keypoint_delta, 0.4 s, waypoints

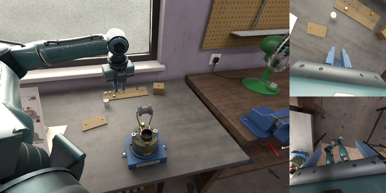R 396 241 37, 0 100 1, 57 0 -82, 110. L -109 312 461, -12 97 22, 89 0 45, 20. Base. Camera 525, 0 61 79, 100 0 0

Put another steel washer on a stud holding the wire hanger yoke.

R500500500 L444574600461485533469485520 B500500500
